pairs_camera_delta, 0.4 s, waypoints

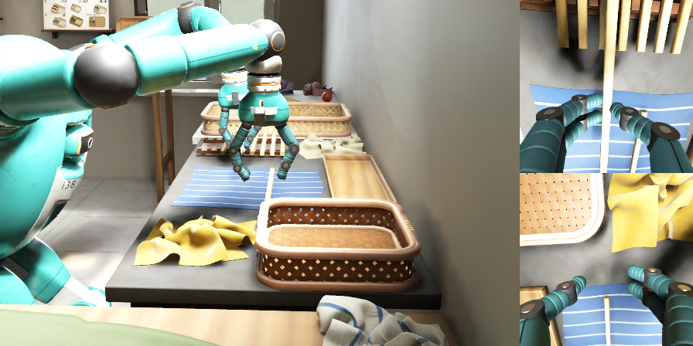R 7 -4 1088, 0 96 27, -100 -1 5, 49, tips 0 -34 146, 12 33 147, -12 33 147. L -45 -73 1444, 9 96 27, 100 -7 -7, 7, tips 0 13 145, 12 -12 146, -12 -12 146. Base. Camera 391, 0 -96 -27

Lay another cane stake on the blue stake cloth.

R: position x=+0 y=+0 z=+0 grip=+1 thumb thumb_x=+0 thumb_y=+0 thumb_z=+0 index index_x=+0 index_y=+0 index_z=+0 middle middle_x=+0 middle_y=+0 middle_z=+0 | L: position x=+45 y=+35 z=-110 rotation rx=-0.2 ry=+0.1 rz=-0.2 grip=-7 thumb thumb_x=+0 thumb_y=-8 thumb_z=-3 index index_x=+0 index_y=+6 index_z=-2 middle middle_x=+0 middle_y=+6 middle_z=-2 | base forward=+0 left=+0 turn_left=+0.0
